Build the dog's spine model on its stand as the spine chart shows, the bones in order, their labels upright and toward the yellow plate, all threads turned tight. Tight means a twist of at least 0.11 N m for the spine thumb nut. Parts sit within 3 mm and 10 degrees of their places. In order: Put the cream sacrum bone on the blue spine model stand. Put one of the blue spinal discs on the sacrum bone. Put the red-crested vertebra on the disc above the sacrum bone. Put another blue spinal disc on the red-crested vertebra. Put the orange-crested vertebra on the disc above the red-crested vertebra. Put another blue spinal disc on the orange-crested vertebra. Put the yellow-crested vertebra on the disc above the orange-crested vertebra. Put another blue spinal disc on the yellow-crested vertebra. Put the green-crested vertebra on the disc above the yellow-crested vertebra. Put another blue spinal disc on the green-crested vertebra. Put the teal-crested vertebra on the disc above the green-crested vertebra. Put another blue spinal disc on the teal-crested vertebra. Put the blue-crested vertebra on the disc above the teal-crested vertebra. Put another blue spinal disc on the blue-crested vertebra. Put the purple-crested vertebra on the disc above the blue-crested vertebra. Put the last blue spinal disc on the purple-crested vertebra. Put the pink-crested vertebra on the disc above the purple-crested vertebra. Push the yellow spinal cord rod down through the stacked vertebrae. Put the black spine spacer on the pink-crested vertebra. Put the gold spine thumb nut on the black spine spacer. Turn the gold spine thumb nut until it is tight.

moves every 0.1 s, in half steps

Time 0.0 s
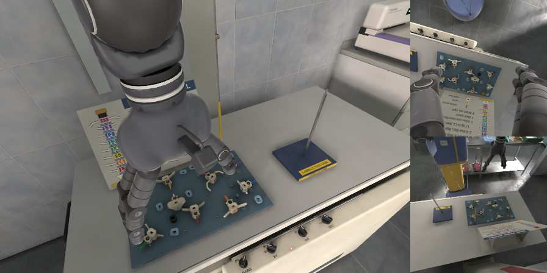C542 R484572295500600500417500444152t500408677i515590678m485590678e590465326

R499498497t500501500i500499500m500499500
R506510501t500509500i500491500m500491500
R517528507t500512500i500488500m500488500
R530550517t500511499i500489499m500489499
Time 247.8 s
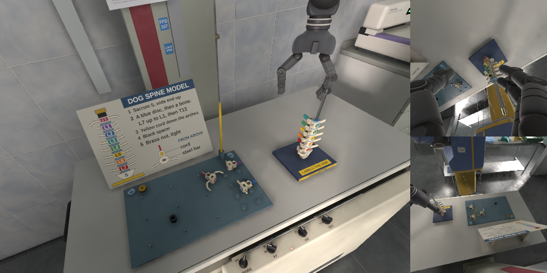C542 R570590399495599486595500467095t500436677i515553678m485553678e671484364

R457502499506482501500t500509500i500488500m500488500
R460506493506482501500t500510500i500488500m500488500
R459508488506484501500t500509500i500488500m500488500
R462510483503484502500t500511500i500489500m500489500
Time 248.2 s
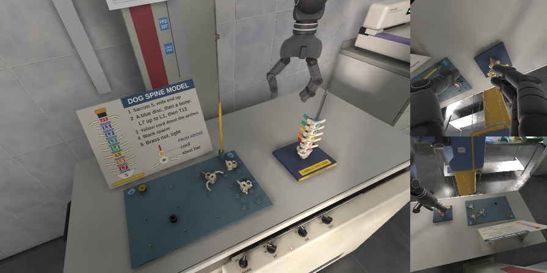C542 R560592399496599490598502481066t500449677i515537678m485537678e664483367

R463512481503486502500t500512500i500495500m500495500
R466514478503486502500t500512500i500496500m500496500e474498508
R467516477504488500500t500512500
R469516473504488500500t500502499i500496499m500496499
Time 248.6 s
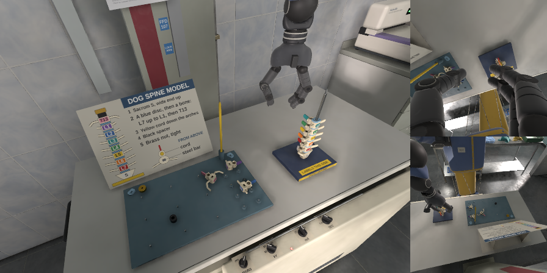C542 R552596394497600492600502491046t500463677i515532678m485532678e657481368

R471518474502488501500t500510498i500491498m500491498
R474520473502490501500t500503500i500498500m500498500
R475520472502492501500t500510498i500495499m500495499
R474520469502492501500t500499501i500505501m500505501
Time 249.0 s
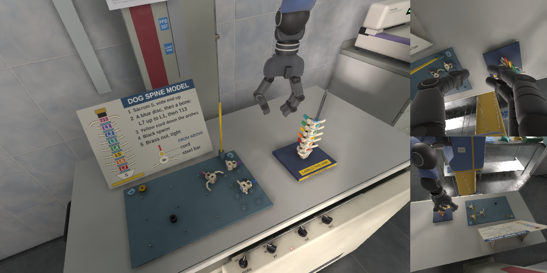C542 R547601389497600493600503499034t500470675i515526677m485526677e652482371

R474520469502490501500
R477520471502492501500
R478522469502492501500e480504507
R479522468503492499500e477504508
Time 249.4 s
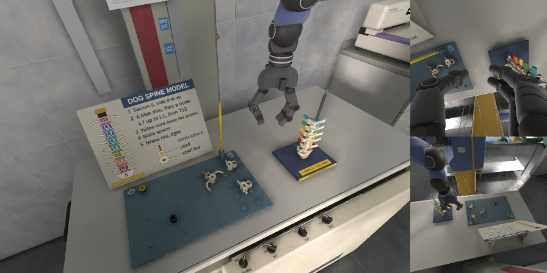C542 R543606384498600494600503505041t500467676i515531678m485531678e647483373

R478520469503492499500e478508510
R478520469502492501500e480510511
R481522469502494501500
R481522469502494501500
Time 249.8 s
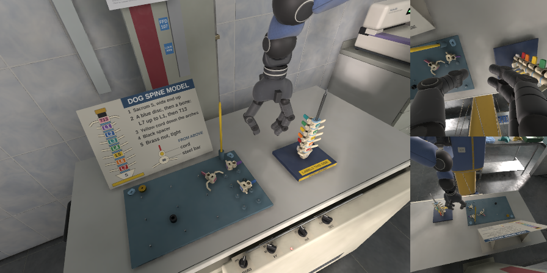C542 R538611377498600496599502511042t500467677i515531678m485531678e642484374

R481522469500494500500
R481520469500492500500
R479522468502492501500
R479524468503494499500
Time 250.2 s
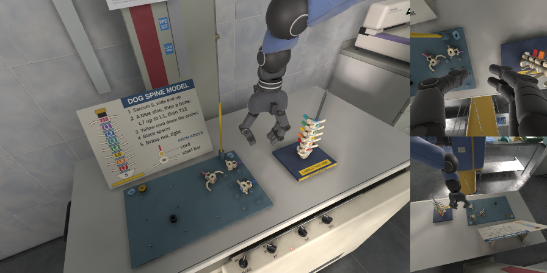C542 R534617371498600496599502516042t500467677i515531678m485531678e636486377

R481522469503494499500
R481522469502492501500e473508507
R482522467500492500500
R482524467500494500500
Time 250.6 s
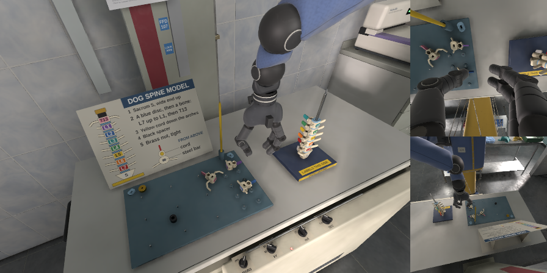C542 R530622365499600497598501521042t500467677i515531678m485531678e628487378

R481524469502494501500
R481522469503492499500
R481522469503492499500
R481524469502492501500
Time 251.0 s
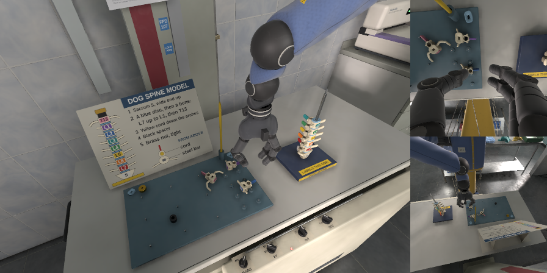C542 R526628359500600499596501526042t500467677i515531678m485531678e620489380

R480524470502492501500
R483524470501490498500
R481524469503488499500e459508504
R480522470503486499500
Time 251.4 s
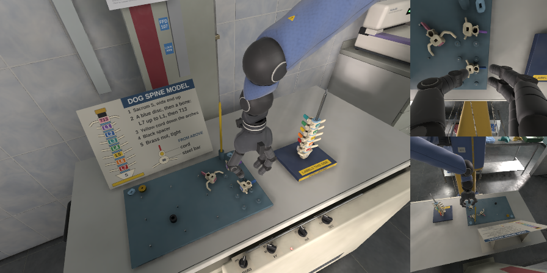C542 R522633353500600500594500534042t500467677i515531678m485531678e612491381

R481522473503486499500
R486520480503486499500
R492516486503486499500
hold
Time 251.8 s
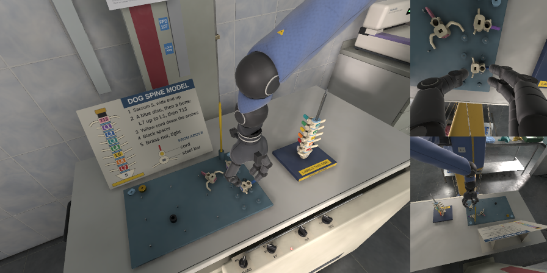C542 R520638349501600502590498543042t500467677i515531678m485531678e604493382

R498500496
hold
hold
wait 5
R499512502
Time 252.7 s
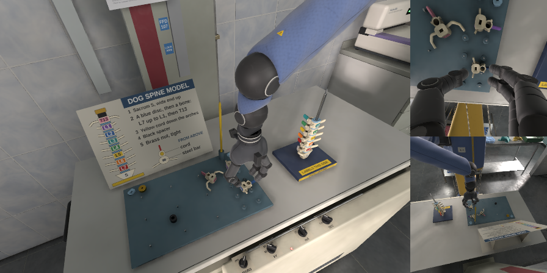C542 R519638349501600502590498543042t500467677i515531678m485531678e603493382

R498528503
R499534502500498500500
R501530498
R500520496
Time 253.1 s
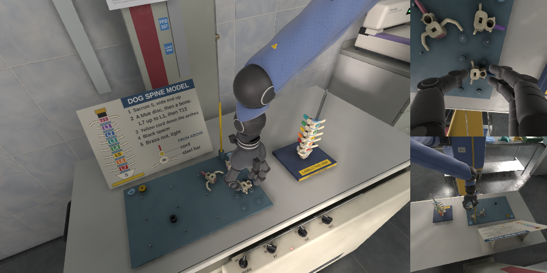C542 R519645350501600502590498544042t500467677i515531678m485531678e602498384

R500512496e496510502
R499504497
hold
hold
Rt500504500i500496500m500496500
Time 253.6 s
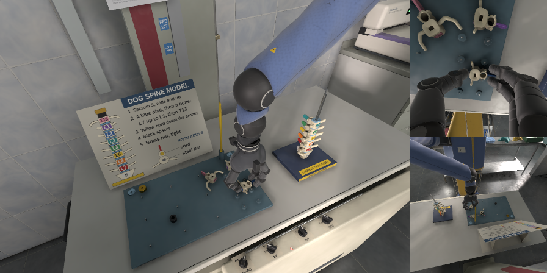C542 R519646350501600502590498544042t500467677i515531678m485531678e601499384

Rt500512500i500488500m500488500
Rt500503500i500498500m500498500
R499498497t500506498i500496499m500496499
Rt500508497i500494498m500494498
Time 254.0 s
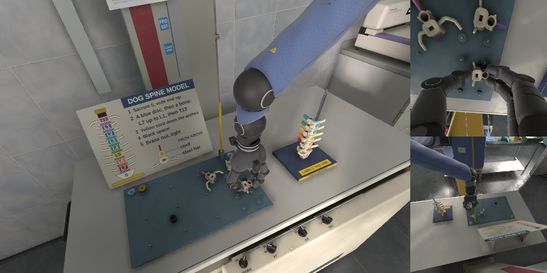C542 R519646350501600502590498544028t500474676i515525678m485525678e601499384

hold
Rt500506499
hold
R499494497
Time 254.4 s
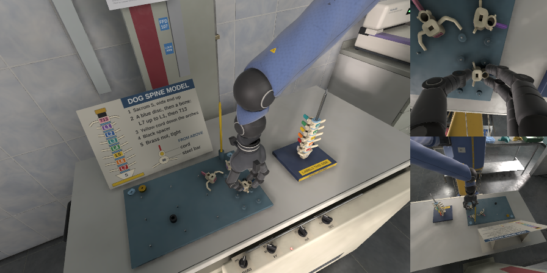C542 R519646350501600502590498544026t500475676i515524677m485523677e601499384

R499488497t500507498
R499480497
R499474497
R499468497
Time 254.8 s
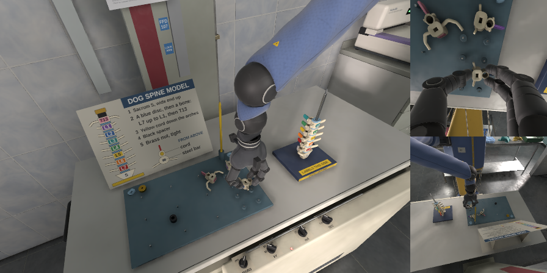C542 R519643350501600502590498544025t500476676i515524677m485523677e602497383

R499466497
R498468499
R498474499
R499484497
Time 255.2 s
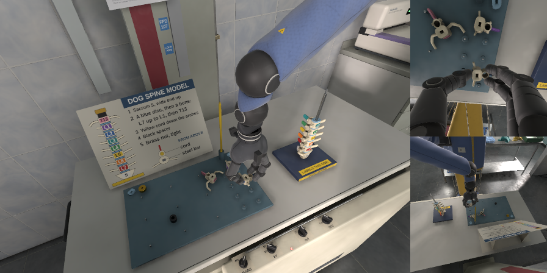C542 R519636350501600502590498544025t500476676i515524677m485523677e604493382

hold
hold
hold
R498490499500516500500e504496498
R501480498500534500500
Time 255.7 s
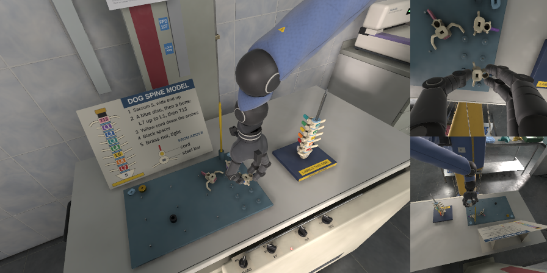C542 R519636350501600502592498540025t500476676i515524677m485523677e605492381

R503470499502552501500
R509462500502564501500
R515450506502572501500e541486496
R518440508501574503500e550476489
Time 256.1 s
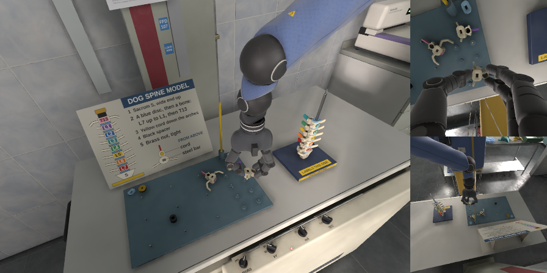C542 R521628351501600502600499497025t500476676i515524677m485523677e611489380

R523432508499576502500e558472487
R526430510500576500500e561476486
R529426514500576500500e564476484
R534422517500576500500e571474481
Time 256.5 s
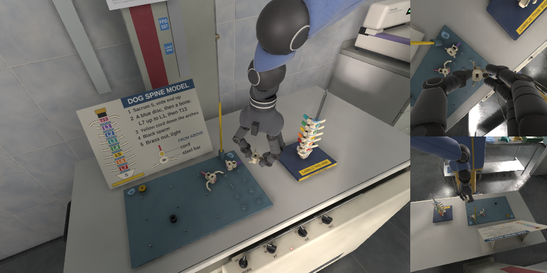C542 R527614354500600502582501443025t500476676i515524677m485523677e624483376

R538418517500576500500e575474478
R542414519500576500500e577476475
R544416520500576500500e576476472
R544420523500576500500e573482473
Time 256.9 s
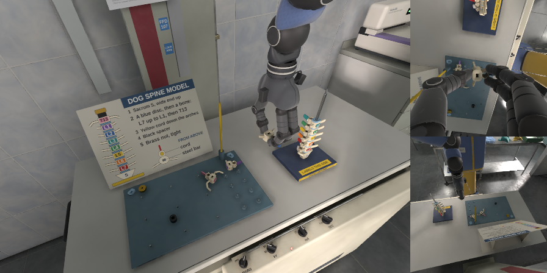C542 R536596359499600502540502408025t500476676i515524677m485523677e640477371

R546422524500576500500e570486473
R546426524500576500500e568490474
R546430524500576500500e563492474
R547438522500576500500e558496475
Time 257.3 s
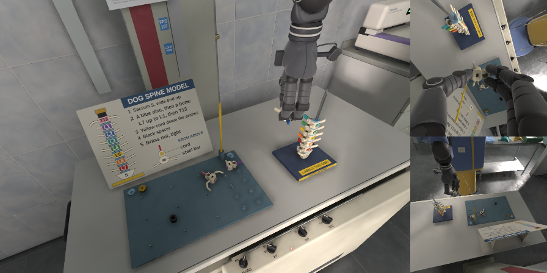C542 R547581364498600502484501401025t500476676i515524677m485523677e655474364

R545444521498576499500e554498478
R544448523498576499500e548502481
R542456524501576498500e541506484
R539462520501576498500e540508486
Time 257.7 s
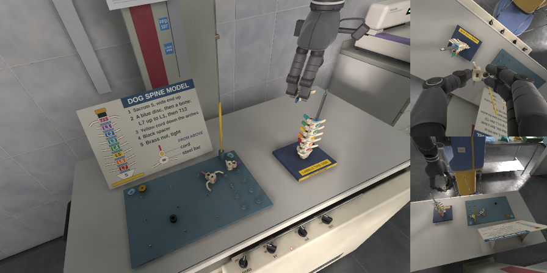C542 R557570370498600501433500426025t500476676i515524677m485523677e666474360

R536472518500572500500e536500481
R534476517500570500500e532480468
R531480515498572499500e525456452
R530482512500574500500e522448446
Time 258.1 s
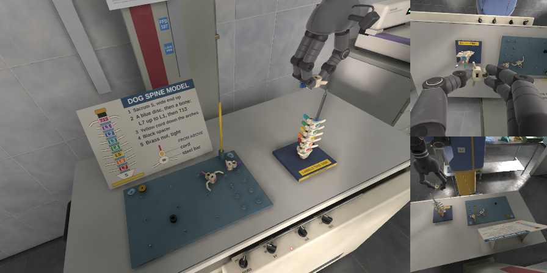C542 R564565374498600501404499470025t500476676i515524677m485523677e673469352

R529488514500576500500e525474464
R529494514500574500500e528506488
R528500516500574500500e528522500
R524502514500576500500e527522501
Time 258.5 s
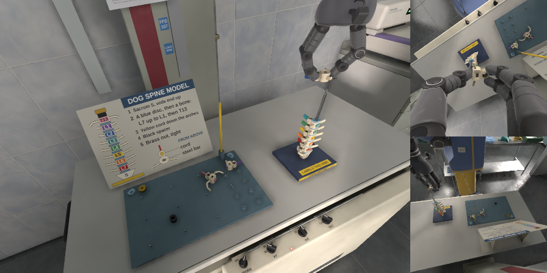C542 R571564378498600501403498526025t500476676i515524677m485523677e677467348

R520504509499576502500e525524505
R519506506500576500500e524524507
R518510505500574500500e521524507
R515514506500570500500e519524506
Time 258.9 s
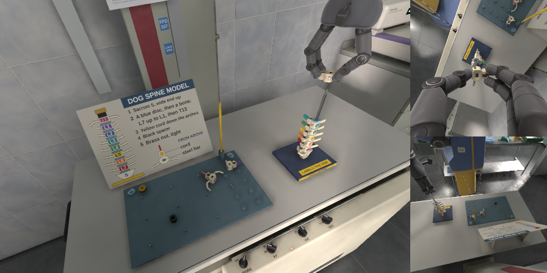C542 R575566380498600501432498573025t500476676i515524677m485523677e682471348

R511514504500560500500e515522506
R508512502500546500500e512518507
R503508499500530500500e509514505
R501504498500520500500e507512504
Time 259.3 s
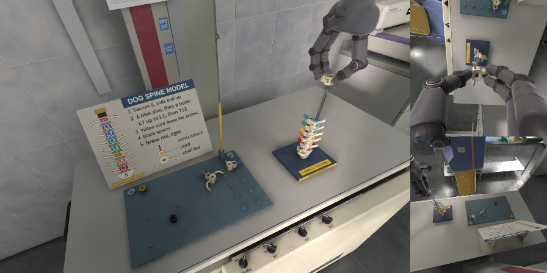C542 R577569382498600501462498592025t500476676i515524677m485523677e683474349

R499502497500510500500
R499498497500504500500
hold
hold
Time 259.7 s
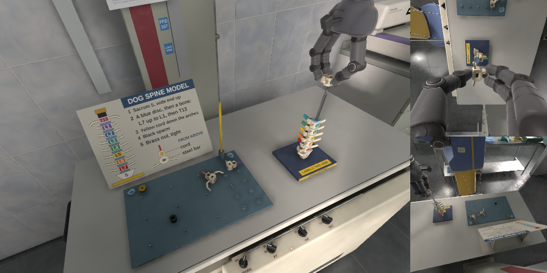C542 R577570382498600501466498594025t500476676i515524677m485523677e683475350

R499506495
R499514493500498500500
R500516496
R500514496
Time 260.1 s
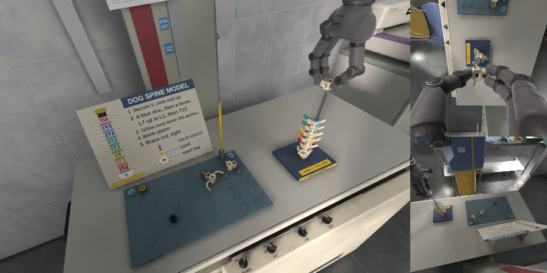C542 R578573382498600501466498594025t500476676i515524677m485523677e684476351

R499512497
R498510496
R499508495
hold
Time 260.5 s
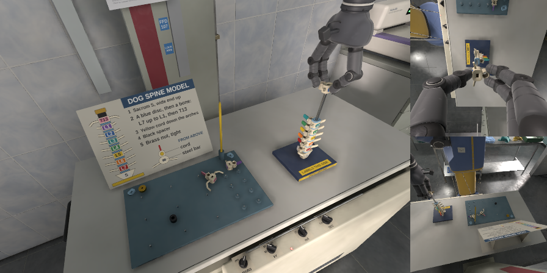C542 R578575381498600501466498594025t500476676i515524678m485523677e684478352

hold
hold
R499510497t500505498i500495499m500497500e505506503
R499526497e505514507
R500548496t500504499i500496500m500497500e504524516
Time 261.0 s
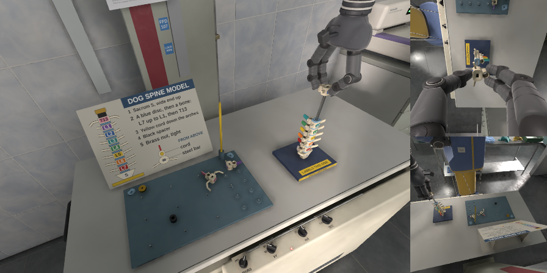C542 R578578381498600501466498594025t500476676i515524678m485523678e684478352

R499564497t500503499i500496499e504534521
R499572497m500498499e502538524
R499572497e503538523
R498558496m500499500e503532520
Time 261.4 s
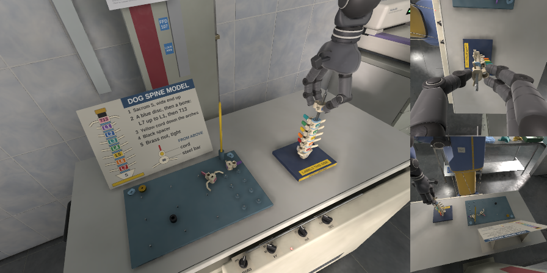C542 R578593382498600501466499594025t500475676i515524678m485523678e683484357

R500540496e506526513
R500522496e505518507
R500512496i500497499
Rt500503499
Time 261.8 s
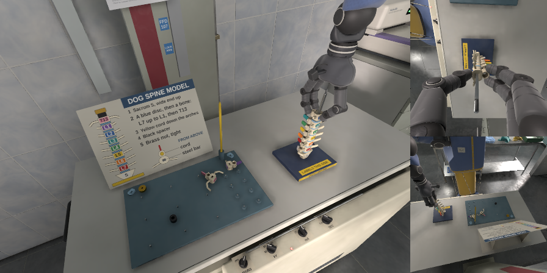C542 R578600381498600501466498594026t500476676i515524678m485524678e683487359

R499500497t500502500i500498500m500499500
hold
Rt500502499i500497499m500499499
Rt500502499i500497499
Rt500501500i500499500m500499500
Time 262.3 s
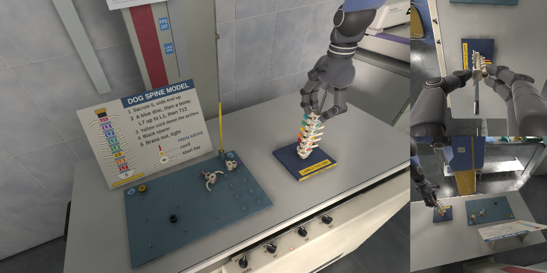C542 R578600381498600501466498594026t500475676i515525678m485524678e683488359

Rt500499500i500501500m500501500
Rt500498500i500503500m500502500
Rt500496500i500504500m500504500
Rt500495500i500505500m500505500
Rm500505500
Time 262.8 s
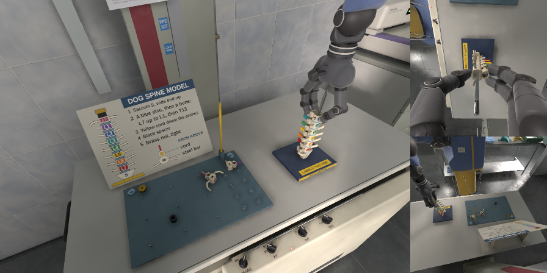C542 R578600381498600501466498594034t500471676i515529678m485527678e683488359

Rt500497500i500501500
hold
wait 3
R498494496
R498486496
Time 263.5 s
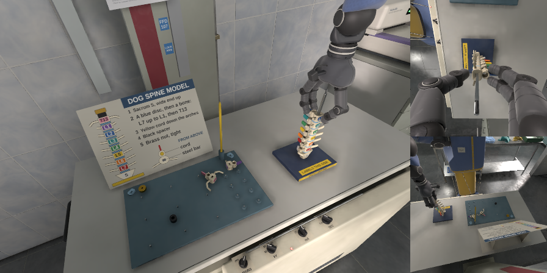C542 R578600381498600501466498594039t500469676i515530678m485531678e683487359

R498474496
R486464492499500497500
R470460488498500496500
R453464482e456466505
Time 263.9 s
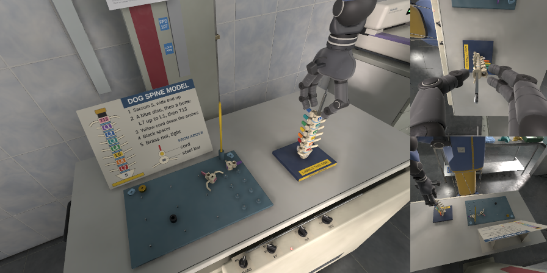C542 R575594380499600500466499594039t500469676i515530678m485531678e679484359

R447472479
R463482484
hold
hold
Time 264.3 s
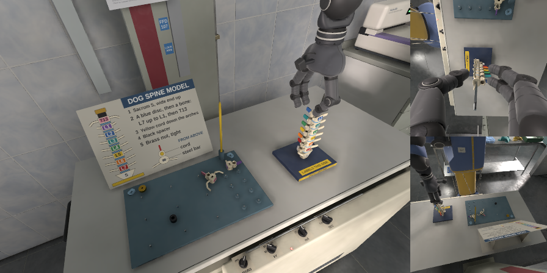C542 R567590378500600500466500594039t500469676i515530678m485531678e673479360

hold
Ri500501500
Rt500491504i500509503m500508503
Rt500474506i500524504m500524504
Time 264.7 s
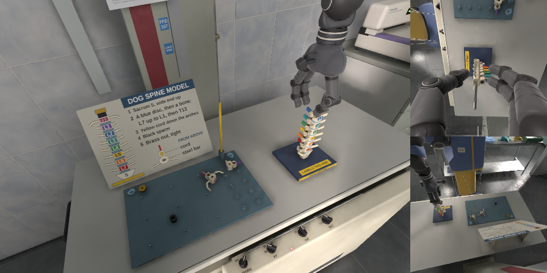C542 R568590378500600500466500594040t500468677i515530678m485531678e673479360

Rt500451503i500544503m500544503
Rt500451496i500545498m500545498
Rt500469495i500532496m500531496
Rt500484495i500520495m500520495
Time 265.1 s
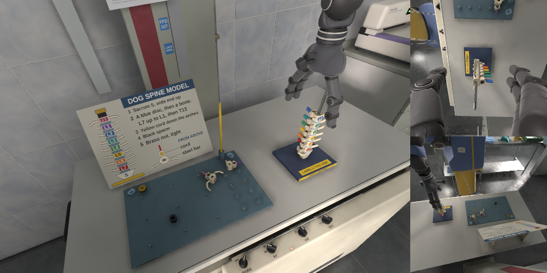C542 R568590378500600500466500594144t500414679i515581680m485580680e673479360

Rt500493498i500510498
Ri500505499
R495496497500498500500t500504500i500496500m500496500
R477498492500486500500t500513500i500488500m500487500
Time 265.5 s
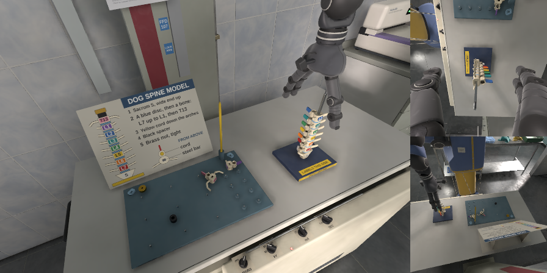C542 R568590378500600500465500594152t500407677i515590678m485590678e672479360

R457500487501470498500i500489500
R442504485501460498500t500510499i500490499m500489499e444484517
R434508483500458500500t500507500i500489500m500489500e440484516
R433510480499458502500t500507500i500489500m500488500e439488518
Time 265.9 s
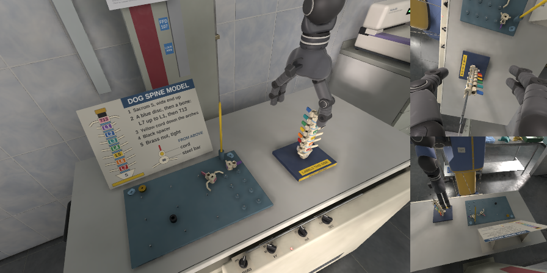C542 R556592375501600500442500582127t500423677i515574678m485573678e660475363

R433512480499458502500t500506500i500488500m500487500e438494520
R435514481502458501500t500507500i500489500m500488500e439496518
R435514481501460503500t500507500i500489500m500488500e440498516
R434512478499464502500t500508500i500488500m500488500
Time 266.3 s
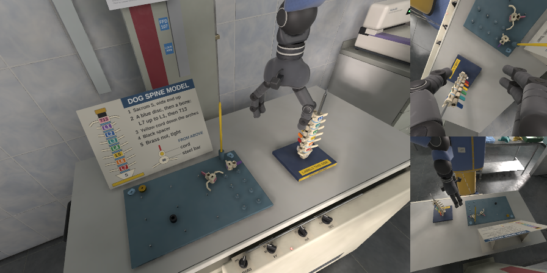C542 R542595372500600500420500560104t500432677i515560678m485557678e645472366

R435514477499464502500t500509500i500488500m500488498
R437516478502466501500t500509500i500488497m500488493
R437516478502468501500t500510499i500488490m500488487e435500509
R435516477499468502500t500510500i500487485m500487485e433500508
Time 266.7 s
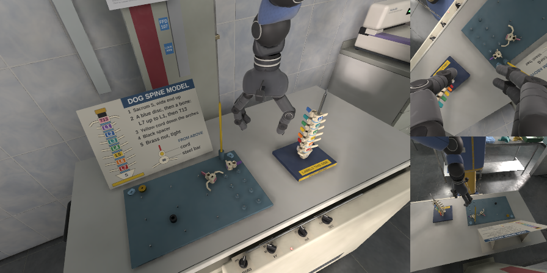C542 R528599368501600500407500538077t500443677i515543674m485541671e630472369

R436518475499468502500t500509500i500489486m500489490e435504509
R435518477499470502500t500512492i500490491m500497495e435508509
R436518479502472501500t500512487i500497496m500498498e434508506
R436518479502474501500t500512483i500497499m500497499e433510505
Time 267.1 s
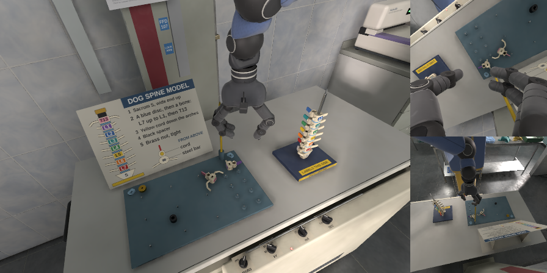C542 R515603364501600500401501516051t500458670i515531660m485532660e614472370

R435518477499474502500t500511489i500498500e437510506
R436518479499476502500t500507497i500499500m500499500
R436520479502476501500t500500504i500495499m500496499
R435520481502478501500t500494503i500499500m500499500
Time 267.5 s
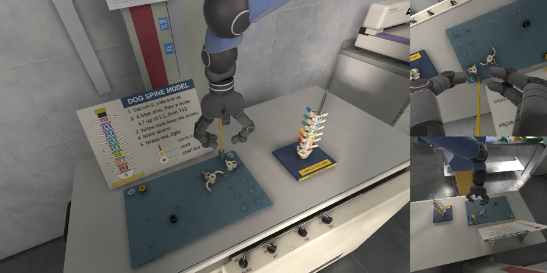C542 R503607360501600500400501500039t500468660i515529660m485529660e599473370

R435520481499478502500t500500497e435514497
R436522482499478502500t500503496
R435522484502480501500
R435520484502482501500t500504499
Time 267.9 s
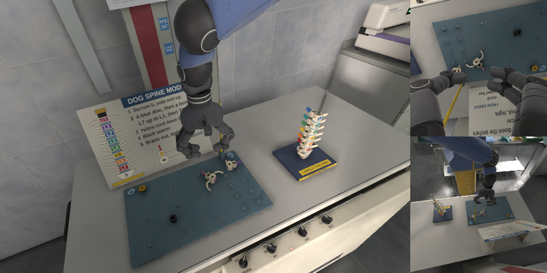C542 R487613356501600500402501482038t500467659i515528660m485528660e584476369

R434520486502482501500e436516491
R434522486499482502500t500502500e434518490
R436522487499482502500e437520489
R435524488502482501500
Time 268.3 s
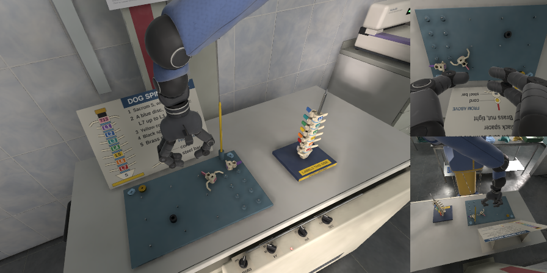C542 R473618354501600499405500469035t500470659i515528660m485528660e570479366

R435524488502482501500
R435522488501484503500
R434522490501484503500e440524484
R436524491502484501500e436522479
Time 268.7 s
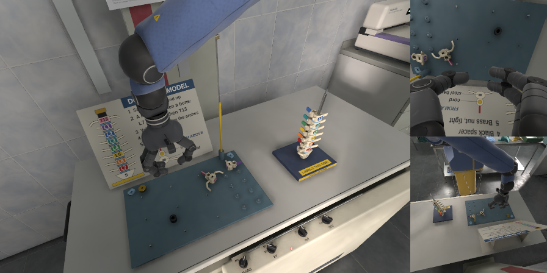C542 R459623352500600500410500457035t500470659i515528660m485528660e556484363

R436524491502484501500e436526479
R435524493502484501500e440528480
R437524494499486502500e441530478
R435526493499484502500
